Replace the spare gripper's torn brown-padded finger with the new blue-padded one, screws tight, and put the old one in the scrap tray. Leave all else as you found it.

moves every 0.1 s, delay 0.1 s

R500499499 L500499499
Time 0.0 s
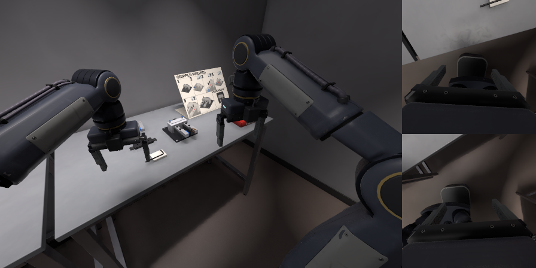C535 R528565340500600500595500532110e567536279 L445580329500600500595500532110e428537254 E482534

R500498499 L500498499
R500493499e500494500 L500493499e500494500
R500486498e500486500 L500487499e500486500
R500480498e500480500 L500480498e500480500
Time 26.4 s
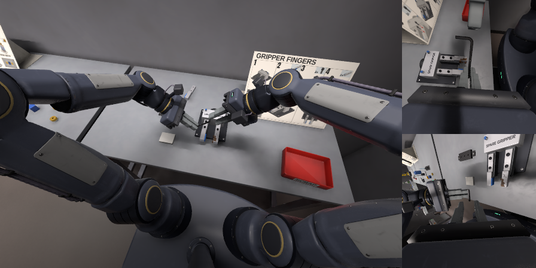C559 R511599328431571514569571486025e585529255 L496615331569571487481500402005e429528280 E513558

hold
hold
R496504500500500500497
R490510501500500500493
R484516502
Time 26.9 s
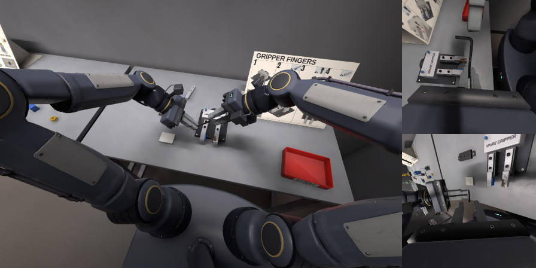C559 R509601328431571514569571486024e585529258 L496615331569571487481500402005e429528280 E513558

R482519503500499500491
R482519503
R485515502
R490510500
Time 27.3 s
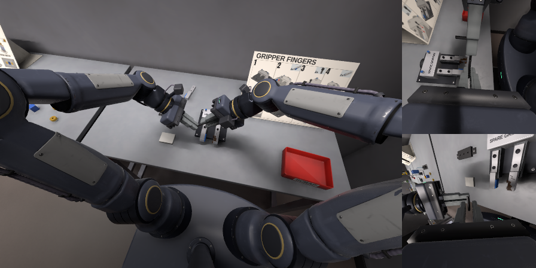C559 R502608330431571513570570486015e584530265 L496615331569571487481500402005e429528280 E513558

R494506500
hold
R499500499501500500485
R500500499
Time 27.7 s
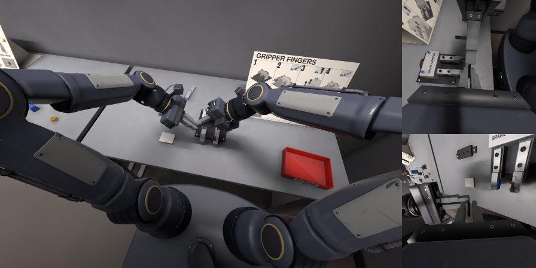C559 R500610330431571514570570486015e584531268 L496615331569571487481500402005e429528280 E513558

hold
hold
hold
hold
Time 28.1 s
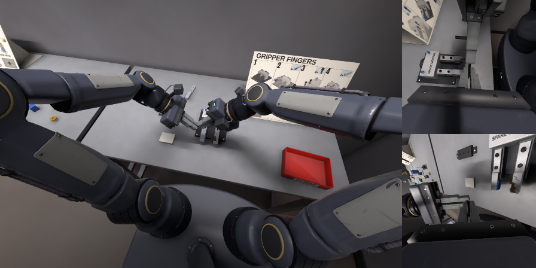C559 R500610330431571514570571487005e584531269 L496615331569571487481500402005e429528280 E513558

L500500499500500500516
hold
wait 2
L499498499
L494492500
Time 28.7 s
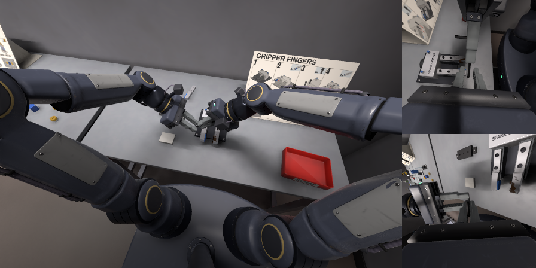C559 R500611330431571514570571487005e584531269 L496615331569571487481500402021e429528280 E513558

R500499499500501500500 L487487502500498500500
R501499500498503500500 L480487507498492503500
R503500502495507499500 L476491511496484506500
R506502505489514496500 L475497514494477508500
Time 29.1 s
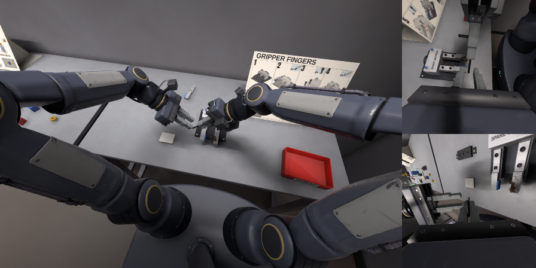C559 R500611331431571515569570483005e583531268 L490611333568572491488498401021e429528274 E513558

R508503508483522494500 L475502516494472510500
R510504511479529492500 L476505516493470511500
R512505513476534491500 L476505516493468511503
R513505514474536490500 L475506516493468511500
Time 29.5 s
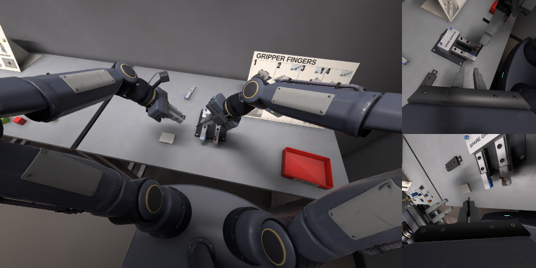C559 R504612335444581516562554444005e575528268 L479612340557582509530489405021e429527267 E513558

R513505513475536491500 L475506515493469511500
R514504513478538490500 L474505515493469511500
R514504512481540490500 L474505514493469511500
R514504513484542489500 L474505514493468512500
